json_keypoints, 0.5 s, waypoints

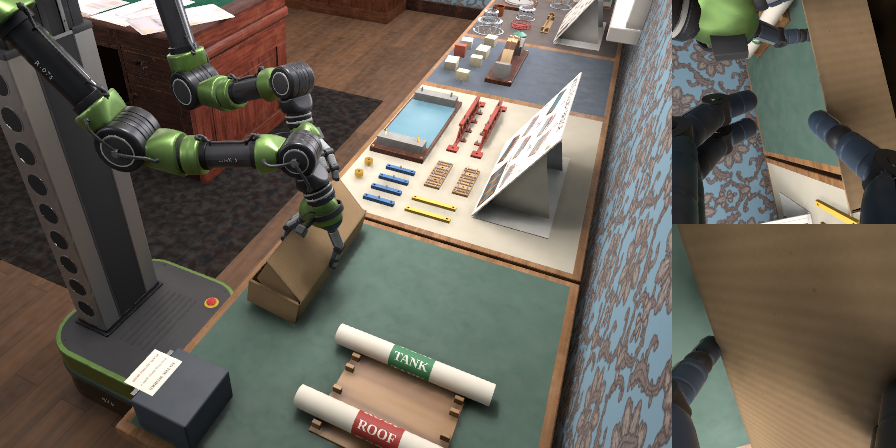R 638 -60 79, -23 0 -97, -97 -1 23, 90, tips 0 -56 148, 12 51 149, -12 50 149. L 618 55 179, 71 -49 -50, -42 28 -86, 38, tips 0 27 145, 12 -28 147, -12 -28 146. Base. Camera 1053 -827 843, -33 71 -62, 90 43 2
{"right": {"points": [665.5, -60.2, 196.0, 691.7, -59.6, 66.7, 584.9, -60.3, 91.6], "thumb": [0.0, -56.3, 147.6], "index": [11.5, 50.5, 149.2], "middle": [-11.5, 50.5, 149.1]}, "left": {"points": [533.0, 113.7, 239.2, 606.1, 63.1, 153.6, 630.3, 46.5, 203.8], "thumb": [0.0, 27.2, 145.1], "index": [11.5, -28.1, 146.8], "middle": [-11.5, -27.9, 146.4]}, "base": [0.0, 0.0, 0.000]}

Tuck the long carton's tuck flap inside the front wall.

{"right": {"points": [665.4, -60.6, 193.7, 683.0, -60.1, 66.0, 591.2, -60.7, 88.2], "thumb": [0.0, -33.4, 147.5], "index": [11.5, 42.3, 150.2], "middle": [-11.5, 43.7, 150.1]}, "left": {"points": [533.5, 113.1, 199.4, 605.4, 63.3, 111.3, 631.9, 45.1, 166.2], "thumb": [0.0, 34.0, 145.9], "index": [11.5, -27.5, 146.7], "middle": [-11.5, -28.0, 146.4]}}
